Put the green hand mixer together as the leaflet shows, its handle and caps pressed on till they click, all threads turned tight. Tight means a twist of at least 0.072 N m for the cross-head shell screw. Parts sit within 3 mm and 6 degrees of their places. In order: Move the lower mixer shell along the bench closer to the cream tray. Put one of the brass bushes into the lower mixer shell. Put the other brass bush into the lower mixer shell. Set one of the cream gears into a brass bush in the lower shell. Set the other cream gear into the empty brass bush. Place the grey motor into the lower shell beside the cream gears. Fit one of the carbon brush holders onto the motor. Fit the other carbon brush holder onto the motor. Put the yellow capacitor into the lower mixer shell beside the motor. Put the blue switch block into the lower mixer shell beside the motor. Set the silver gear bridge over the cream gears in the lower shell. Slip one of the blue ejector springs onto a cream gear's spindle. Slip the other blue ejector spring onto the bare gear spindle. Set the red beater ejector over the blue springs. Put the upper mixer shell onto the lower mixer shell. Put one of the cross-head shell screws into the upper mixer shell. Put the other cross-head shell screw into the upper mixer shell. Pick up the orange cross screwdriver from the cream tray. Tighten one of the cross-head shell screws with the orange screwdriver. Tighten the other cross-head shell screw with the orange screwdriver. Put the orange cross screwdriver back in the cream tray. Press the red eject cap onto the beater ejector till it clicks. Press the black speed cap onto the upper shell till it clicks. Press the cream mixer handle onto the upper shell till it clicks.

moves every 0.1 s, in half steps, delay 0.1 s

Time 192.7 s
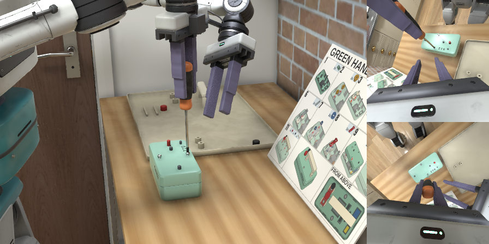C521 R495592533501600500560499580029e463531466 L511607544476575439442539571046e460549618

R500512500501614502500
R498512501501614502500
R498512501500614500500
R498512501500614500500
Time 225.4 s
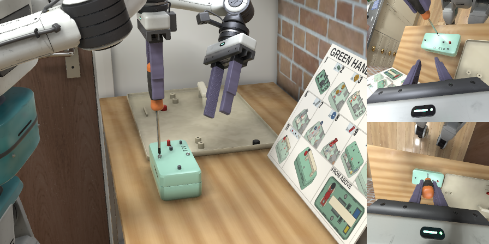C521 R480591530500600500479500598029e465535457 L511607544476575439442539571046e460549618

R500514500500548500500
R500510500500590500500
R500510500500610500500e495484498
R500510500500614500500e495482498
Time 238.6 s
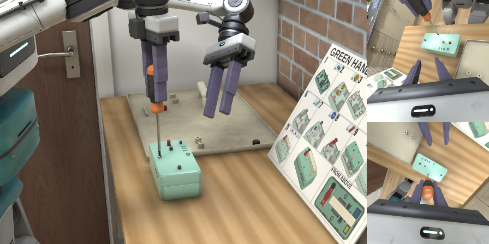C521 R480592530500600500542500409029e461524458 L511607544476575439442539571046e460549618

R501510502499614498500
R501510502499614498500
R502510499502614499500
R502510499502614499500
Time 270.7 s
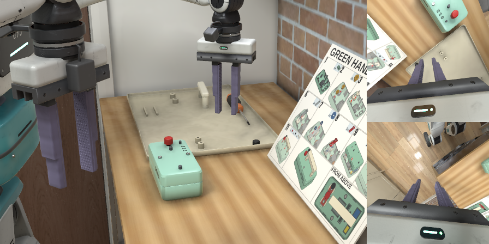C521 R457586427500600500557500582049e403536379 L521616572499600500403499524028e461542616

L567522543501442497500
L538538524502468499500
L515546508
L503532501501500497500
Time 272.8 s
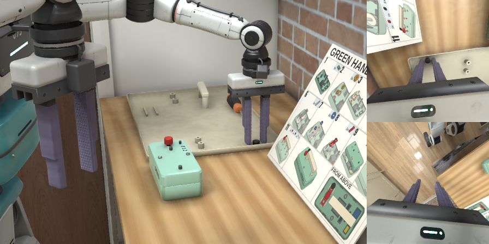C521 R457586427500600500557501582049e403536379 L537639576500600500402500481028e469554603

hold
hold
hold
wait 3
L500474500
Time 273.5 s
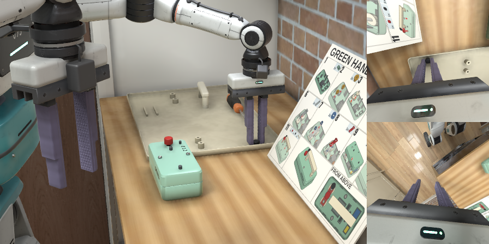C521 R457586427500600500557500582049e403536379 L537639577500600500402500481016e469554603

L500446500
L500426500
L497422499
L489424492500508500500
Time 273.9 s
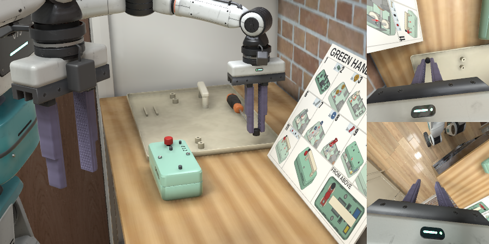C521 R457586427500600500557500582049e403536379 L537629577500600500402500481016e468550605

L475434485500520500500e489460514
L454458473501544502500e481468525
L434482461501568502500e480482532
L425496452499578503500e480490532
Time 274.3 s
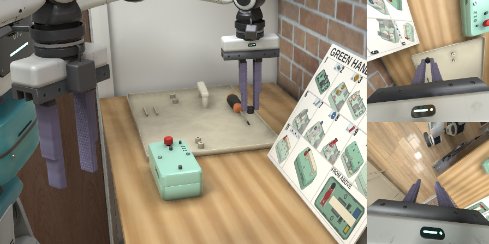C521 R457586427500600500557500582049e403536379 L531615573501600500400501498016e465542609

L421498452499580503500e481494529
L421500452499580503500e483494524
L420502450501578502500
L420500450501578502500
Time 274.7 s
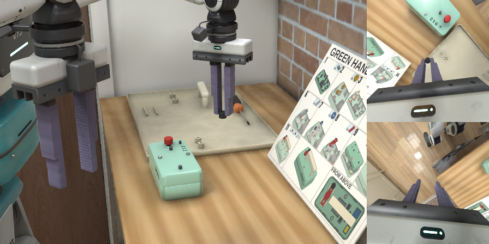C521 R457586427500600500557501582049e403536379 L514614563501600500417500555016e461540615

L421500452498578501500
L427504455499574503500
L437512462499566503500e503500496
L462526476501540502500
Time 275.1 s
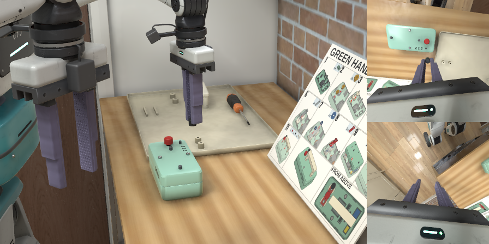C521 R457586427500600500557500582049e403536379 L497615552501600500462500592016e459540617

L484534490
L495526498498500501500
L500510500
hold
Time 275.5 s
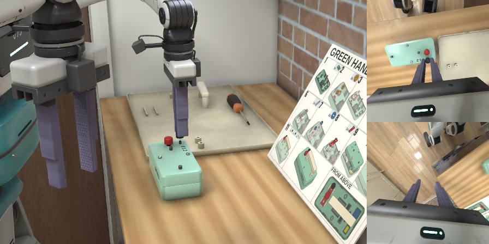C521 R457586427500600500557501582049e403536379 L492620549500600500479500598016e460542616

L502500499
hold
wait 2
L500502500
hold
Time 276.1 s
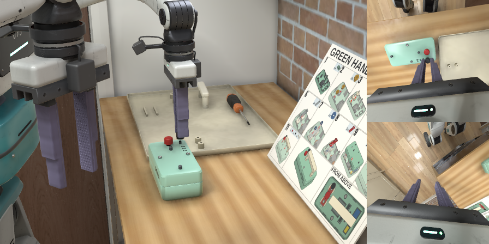C521 R457586427500600500557500582049e403536379 L492620549500600500478500598016e460542616

L501506502
L500508500
L500510500
L500510500
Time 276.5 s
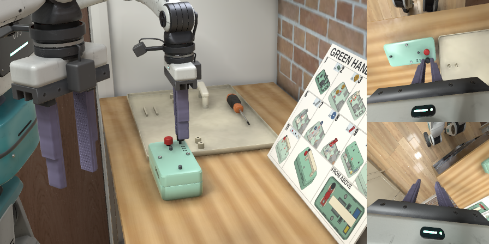C521 R457586427500600500557500582049e403536379 L492622549500600500478500598016e460542616

L500508500
L500500500
hold
hold
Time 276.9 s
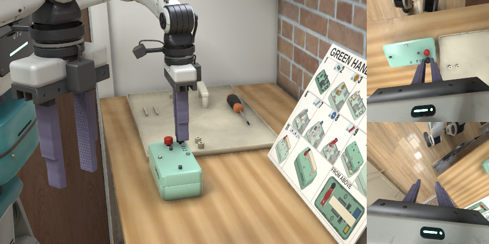C521 R457586427500600500557501582049e403536379 L492622549500600500478500598016e461543616

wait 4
L501500502
L499500503
hold
hold
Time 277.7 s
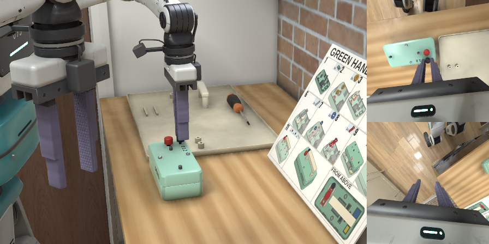C521 R457586427500600500557500582049e403536379 L492622549500600500478500598016e460543617

L498502501
L499502498
hold
L502502499
L503500501
L503500501
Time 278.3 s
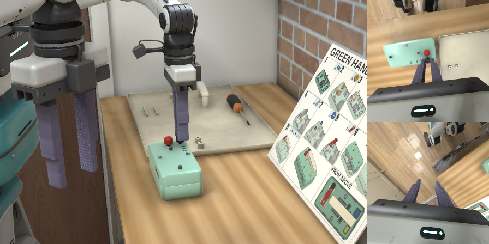C521 R457586427500600500557500582049e403536379 L492623549500600500478500598016e461543616

L501504502
L501506502
L500508500
hold
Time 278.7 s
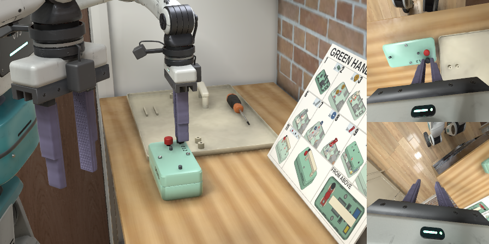C521 R457586427500600500557500582049e403536379 L492623549500600499478500598016e460543617

L501502502
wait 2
L501506502
L500510500
L500514500
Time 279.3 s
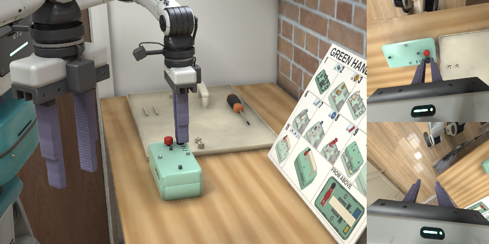C521 R457586427500600500557500582049e403536379 L492624549500600499478500598016e461544617

L501520502
L501524502
L501528502
hold
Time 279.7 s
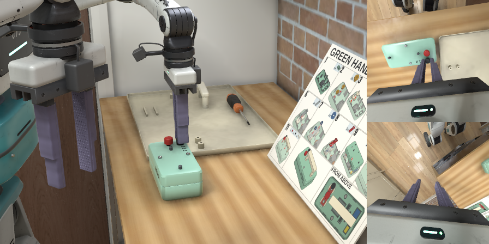C521 R456586427500600500557500582049e403536379 L492624549500600500478500598016e461544616

hold
hold
hold
L501518502
L501512502
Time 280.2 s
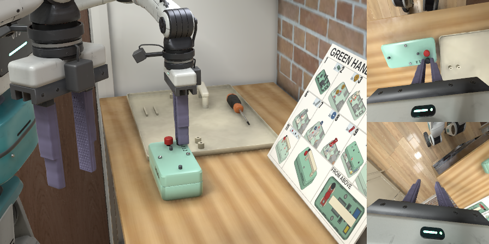C521 R457586427500600500557500582049e403536379 L492625549500600500478501598016e461544616

L501506502
L501500502500500500510
L501500502502500499507
hold
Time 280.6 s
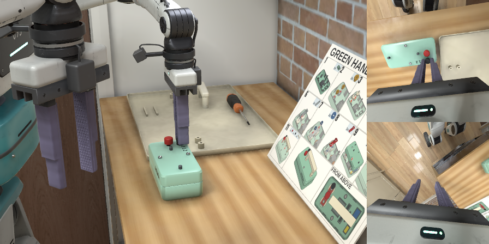C521 R457586427500600500557500582049e403536379 L492625549500600499478500598016e461544617

hold
hold
hold
hold
hold
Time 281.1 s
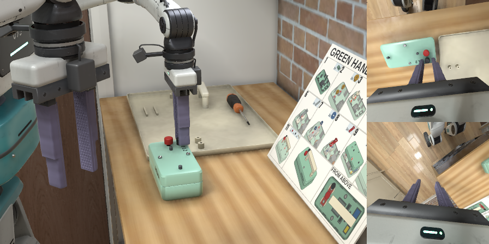C521 R457586427500600500557500582049e403536379 L492625549500600500478500598026e461544616

hold
hold
L498472501
L501448511500504500500
L507452546500520500500
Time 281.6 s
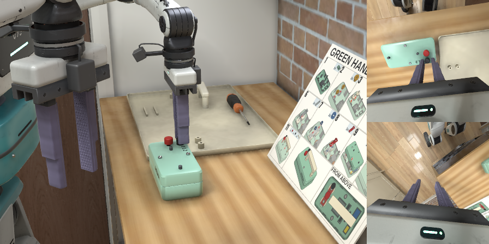C521 R457586427500600500557501582049e403536379 L492623549500600500478500598023e461543617

L511472582501536502500e457494554
L515488604500546500500e447502561
L515498613500552500503e443512561
L516500616500554500500e441520557
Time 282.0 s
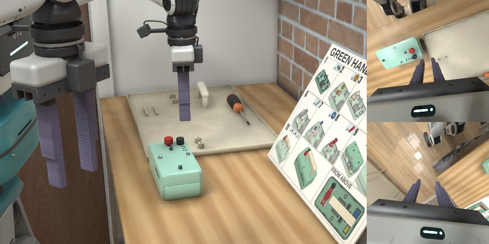C521 R457586427500600500557500582049e403536379 L494615565500600500502500600023e452542627

L516500616502554499504e447516546
L516502616503554501500e451510537
L516500616503552501505
L516500616502552499500
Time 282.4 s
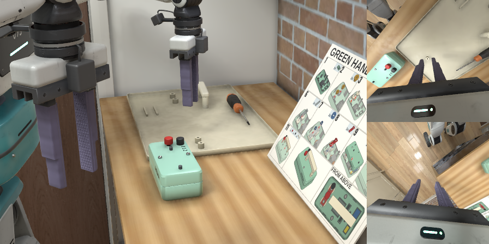C521 R457586427500600500557500582049e403536379 L498615590500600500541500591027e439545638

L516500615502554499500
L516500616502554499500
L516500616502554499500
L516500615502554499500
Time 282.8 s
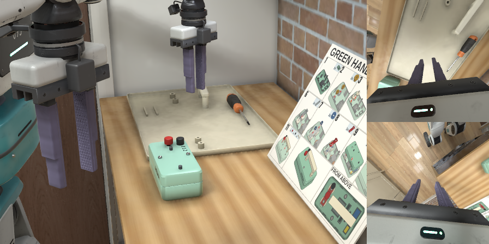C521 R457586427500600500557500582049e403536379 L501615616500600499573500568028e431548643

L516500615502554499503e495498503
L516502616502554499500e504496498
L518502611502552499500e514498493
L513516591502542499500
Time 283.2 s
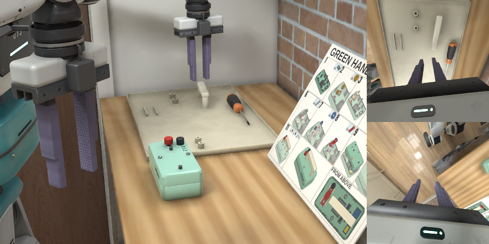C521 R457586427500600500557500582049e403536379 L505615641500600499594501534028e430549644

L510530566504532498500
L508540536504518498500
L505542511502506499500
L503528501
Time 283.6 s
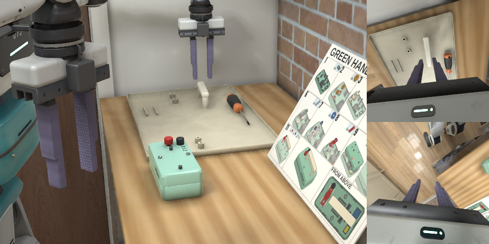C521 R457586427500600500557500582049e403536379 L507621657500600500599500510031e433551642

L502512499
hold
hold
hold
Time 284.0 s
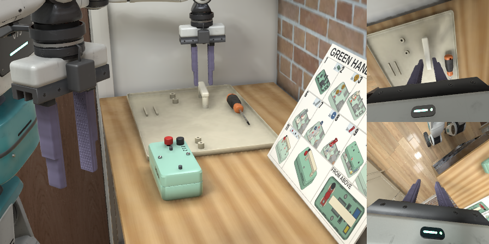C521 R457586427500600500557500582049e403536379 L507625657500600500599500510031e433552642

hold
L500500500
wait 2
L500510518500502500500
L499522534
L499536525
L500540509
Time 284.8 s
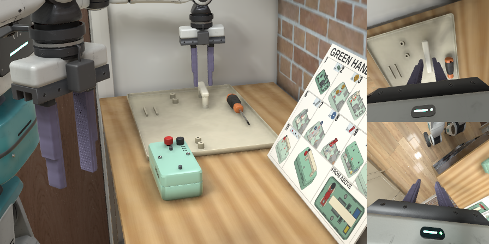C521 R457586427500600500557500582049e403536379 L507627660500600500600500509031e434553642

L500526500
L500508500
hold
L500500500500500500469
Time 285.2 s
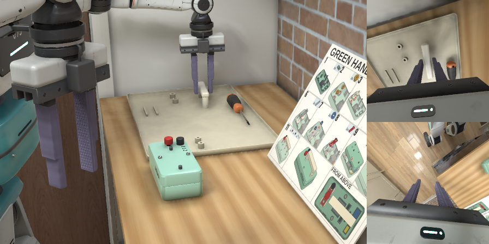C521 R457586427500600500557500582049e403536379 L507633661500600500600500509031e435555641

L500500500
hold
hold
hold
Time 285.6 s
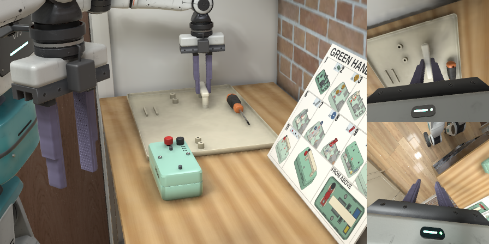C521 R457586427500600500557500582049e403536379 L507633661500600500600500509021e435555641

hold
L500470500
L500440500
L499420498e498472501
L498416496e497466499
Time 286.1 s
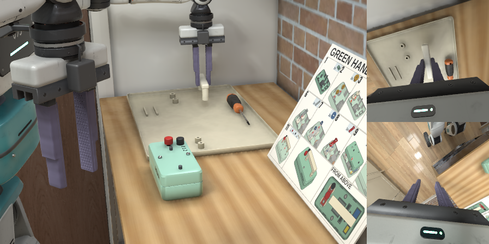C521 R457586427500600500557501582049e403536379 L507624661500600500600500509021e434553642

L498420481
L494430461
L490458425501498502500
L487484395500496500500
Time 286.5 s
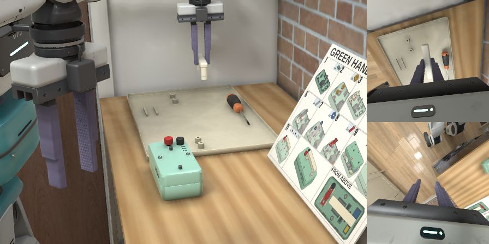C521 R457586427500600500557501582049e403536379 L506608655500600500600500510021e432547642

L484498384498496501500
L484500379
L483502377498496501500e507494497
L483502377498496501500e514492493
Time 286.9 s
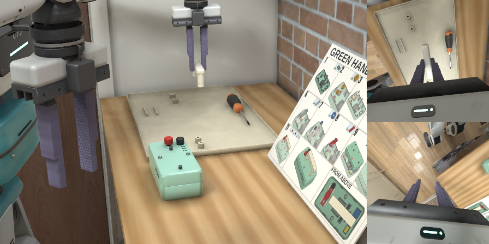C521 R457586427500600500557501582049e403536379 L503607630500600501599500512021e429547644

L484502379e521488488
L484502379496498502500
L484500379498496501500
L484500379498496501500
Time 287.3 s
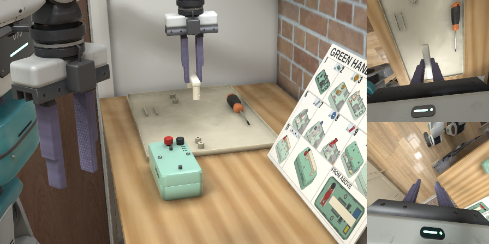C521 R457586427500600499557501582049e403536379 L499607604500600501599500514021e433545642

L485502381
L485502381498498501500e553480459
L484500379498496501500e553478454
L485498381497496499500e556482446
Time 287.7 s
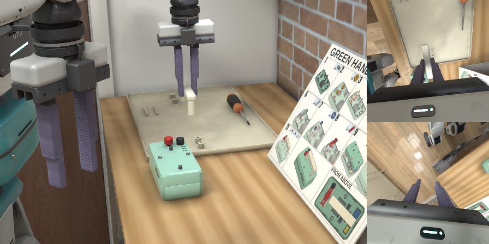C521 R457586427500600499557501582049e403536379 L495607577500600501599500517021e444542634

L485500381e558484436
L485500381498498501500e557484430
L485500381498496501500e556486422
L484500384498496501500e551490417
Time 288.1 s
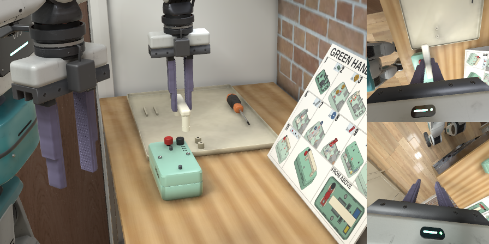C521 R457586427500600499557501582049e403536379 L492607551500600501598500519021e457538620

L484506394e543492419
L490514410497498499500e533500431
L494530445e520506455
L497540479e510516484
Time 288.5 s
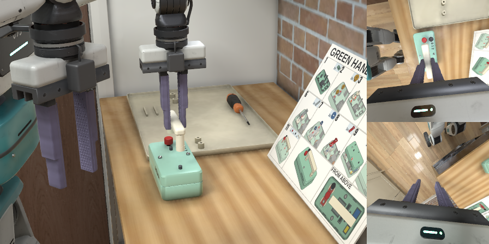C521 R457586427500600499557501582049e403536379 L489610529500600500598500521021e467536602

L499528498
L501510502
L501502502
hold
